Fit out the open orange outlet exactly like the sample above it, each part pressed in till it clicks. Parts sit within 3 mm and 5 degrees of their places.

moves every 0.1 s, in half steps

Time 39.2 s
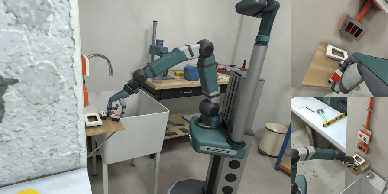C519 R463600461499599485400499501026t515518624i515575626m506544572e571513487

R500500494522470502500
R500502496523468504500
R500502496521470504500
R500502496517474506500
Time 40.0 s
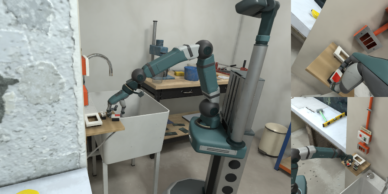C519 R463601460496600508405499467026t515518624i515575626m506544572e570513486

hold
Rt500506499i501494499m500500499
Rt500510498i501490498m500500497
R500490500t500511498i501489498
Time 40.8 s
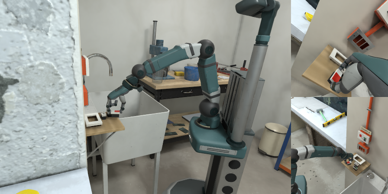C519 R462594460497600501403498478025t514519624i515574625m506544567e573513487

R489474500457556495500
R489480500454558497500m500501498
R489484500452558498500
R490484502451558496500
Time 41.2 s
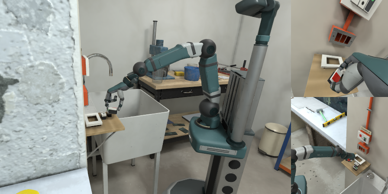C519 R460589458493595469402500521025t514519624i515574625m506544564e575512488

R490482502451558496500
R491484499449556497500
R492486497447556497500m500501499
R490486497447556495500
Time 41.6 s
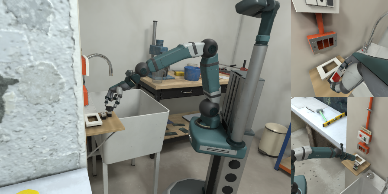C519 R457585457475577441420518557025t514519624i515574625m506545564e577512488

R492486497447554495500
R492484497445552496500
R491484495444552494500
R491486493443550492500
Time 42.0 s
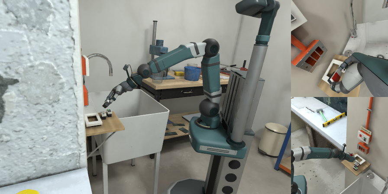C519 R455581455454554430443543570026t514519624i515574625m506546563e579511488

R493486492442550495500
R493486492441548493500
R492484490441548491500
R491484488441546491500
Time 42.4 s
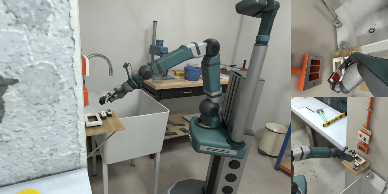C519 R452576453427523435475578557026t514519624i515574625m506546563e579511488

R491484488441546491500
R488484485442542491500
R481486484450536492500
R476490484465524493500
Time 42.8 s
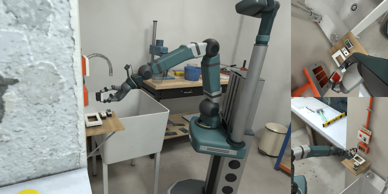C519 R448572451411505455493597524026t514519624i515574625m506546563e578511487

R474496483483510496500
R478498487
R489500494498500501500
hold
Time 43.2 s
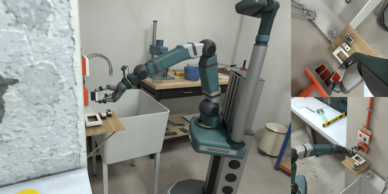C519 R443571449409503459495598517026t514519624i515574625m506546563e574512485

hold
hold
R493500499498502501500
R488498496496502500500
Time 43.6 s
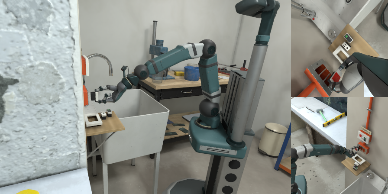C519 R443571449409502459495598517026t514519624i515574625m506546563e574513485

R485498495497502499500
R487500494
R487500494t502511498
R485500495
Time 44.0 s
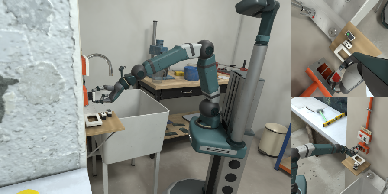C519 R440571448408502460496599515026t514519624i515574625m506546563e571513484

R485500495
R485500495
R486500497
R488500498
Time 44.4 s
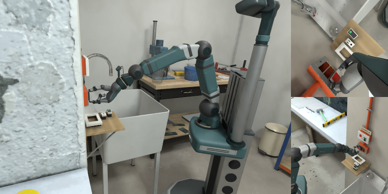C519 R437571447408502460496599515026t515519624i515574625m506546563e568514483

R493500499
hold
hold
Rt501508499i501492499
Rt500503500i500497500
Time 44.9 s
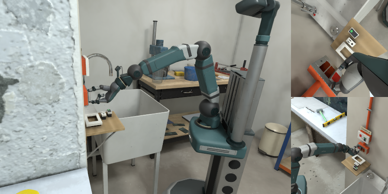C519 R436571446408502460496599515026t515519624i515574625m506546563e567515483

Rt500499500i500501500
Rt500497500i500503500
Rt500495500i500505500
Rt500494500i500507500m500499505
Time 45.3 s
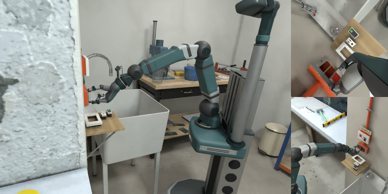C519 R436571446408502460496599515030t515516624i515577625m506546563e567515483

Ri500505500m500498507
Rt500498500i500502500m500498507
R503500501m500499506
R513500506m500500505
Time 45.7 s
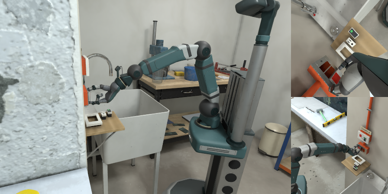C519 R436571447408502460496599515035t515512624i515582626m506543570e567515483

R523500510
R522504513
R515514511500502500500
R505526507
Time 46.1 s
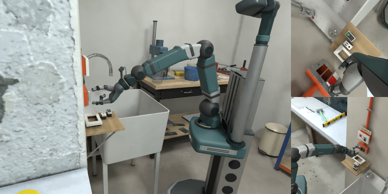C519 R440573449408502461496599515035t515512624i515581626m506544574e571513484

R500534504
R494532502
R488522498
R483512494
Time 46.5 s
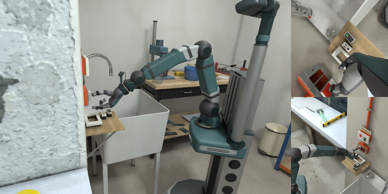C519 R439579449408502461496599515035t515512624i515581626m506544574e568514484

R478504489
R478500489
R473502487
R471502488t500500501
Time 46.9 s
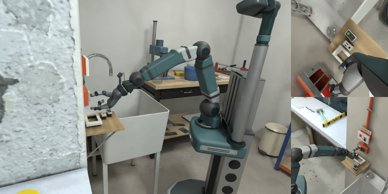C519 R438579448408500461494599514035t516512624i515581626m506544574e565515483

hold
hold
R473502491
R476502494
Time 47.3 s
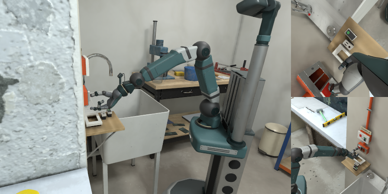C519 R438579448408499461493599513034t517513624i515581626m506544574e565515483

R490502502t497499501
R505502513507500495500t496498501
R519502525522490500500t495498501
R529502534537478507500t498499500
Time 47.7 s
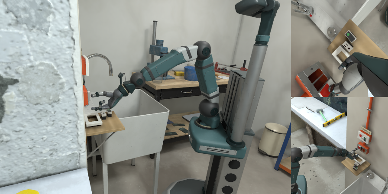C519 R440580449409501458492598520036t514512625i515581626m506544574e568514484

R517502532551468514500t500501500
R500504528559462519500
R493504525564460520500t501501500
R492502523564460520500
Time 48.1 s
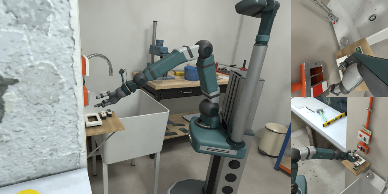C519 R442581454420511440474583549035t514512625i515581626m506544574e570513486

R492500518566460519500
R491500516565460517500
R491500516565460517500
R491500516567460516500
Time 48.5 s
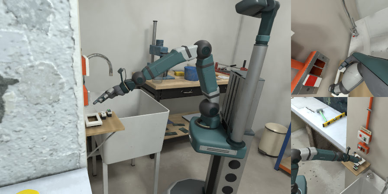C519 R441582457438534430447548570035t515512625i515581626m506544574e569514487

R493500516567460516500
R494500513566460515500
R494500511566460515500
R494500511566460515500
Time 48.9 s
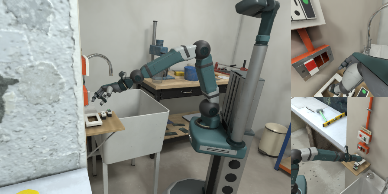C519 R440583461454566440421501561035t515512625i515581626m506544574e568514488

R494500511566460515500
R495500509566460515500
R495502509566460515500
R497502508565462513500
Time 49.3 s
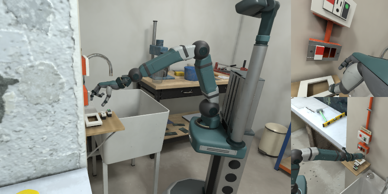C519 R439584464461586466409469527035t515512625i515581626m506544574e567515488

R496504506559466513500
R497504503549470510500
R499504503537478507500
R499502503526486505500
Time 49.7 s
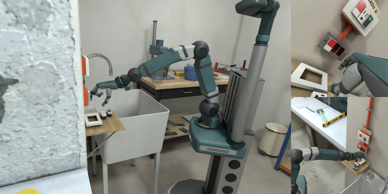C519 R438585466460591489409459495035t515512625i515581626m506544574e566515487

R501500502512492504500
hold
R500500500500500500500
hold
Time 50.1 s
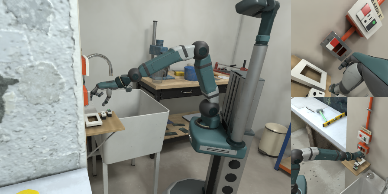C519 R438585467458591495410458487035t515512625i515581626m506544574e566515487

R498502501
R496510500501500497500
R492520497500500496500
R490528496500500494500
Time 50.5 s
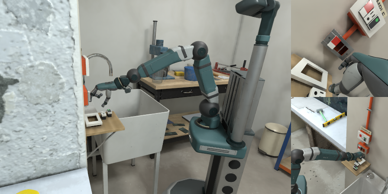C519 R437587466460591495409460487035t515512625i515581626m506544574e564515487

R492530497500500494500
R496528500
R500520500
R500516500
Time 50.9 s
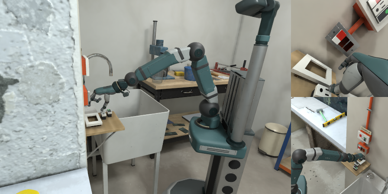C519 R436593466462593495408462487035t515512625i515581626m506544574e561517487

R502510499
R510506492
R516506485497498499500
R520504481t501497500
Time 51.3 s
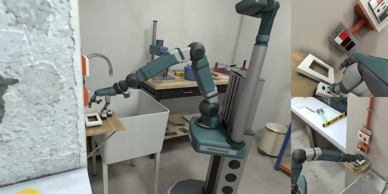C519 R438594465462593495408462487032t514515625i515581626m506544574e561517486

R522504480497498499500t502496500
R522504480496498500500t502495500
R519504484t502494500
R513504489497500499500
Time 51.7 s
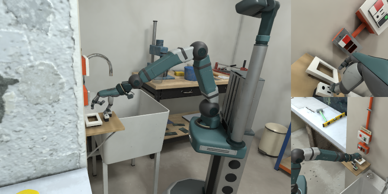C519 R442594461463592492408462486032t514515624i515581626m506544574e564515486

R506502493t502493500
R501494497
R500484500
R500472500t500498500
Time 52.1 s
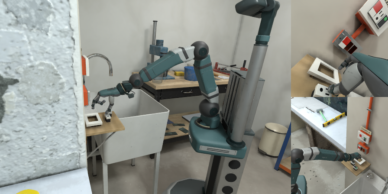C519 R443593460463593491408463487038t516509624i515581626m506544574e565515486

R500466500t499502500
R500478500t499503500
hold
R500498500
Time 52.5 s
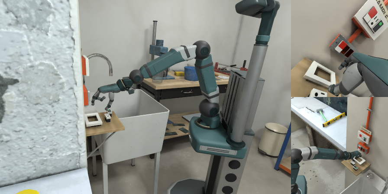C519 R443588460463593491408462487036t515511624i515581626m506544574e567514486

Rt500501500
R502500499t500505500i500495500
R514502499504496500500t500510500
R530502499510494503500t500504500i500495500
R542504498510490504500t500504500i500494500
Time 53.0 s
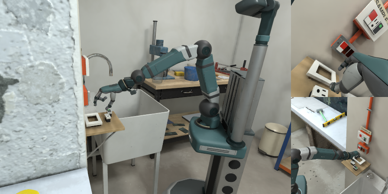C519 R446588460463593493409462483027t515518624i515577626m506544574e570513487

R546506497512490504500t500499500i500498500
R538506498512490502500t500504499i501495499m500500499
R528504500509494501500t500503500i500498500m500500501
R514502499i500496500m500500499
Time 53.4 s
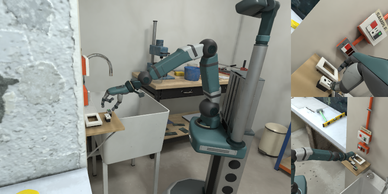C519 R454589459461592498411462474023t515520624i515572625m506544574e576512488

Rt500505499i500493499m500500498
R500500500500500500500t500501500i500501500m500500501
R500500500i500502500m500500501
R500500500499500498500t500498501
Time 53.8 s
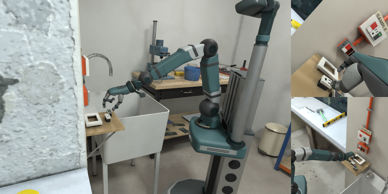C519 R455589459461592498412462474019t515523624i515570625m506543573e577512488

R497504499501500493500
R495510498503500486500
R492514497505500481500
R492516497506500476500
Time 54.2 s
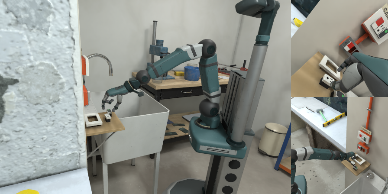C519 R454591459470595500408471473021t515521625i515572625m506543574e574512487

R490518497505500474500
R490518497505500474500
R492520497506500476500
R493522499504500479500
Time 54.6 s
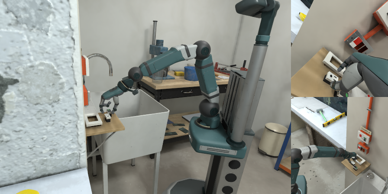C519 R453596458488599503405490472021t515521625i515572625m506543574e566515485

R496522500504500483500
R497522499504500488500
R500514500501500493500
hold
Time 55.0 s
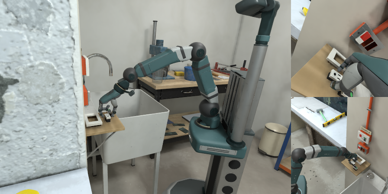C519 R453600458498600506404500472021t515521625i515572625m506543574e561517484

R500500500
hold
Rt500507500i500496500
hold
Ri500496500
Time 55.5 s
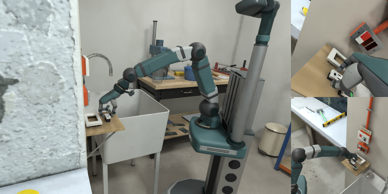C519 R453600458498600506404500472016t515526625i515570625m506543574e561517484

Rt500505500i500495500
Rt500505500
Rt500505500i500495500
Rt500501499i500499499
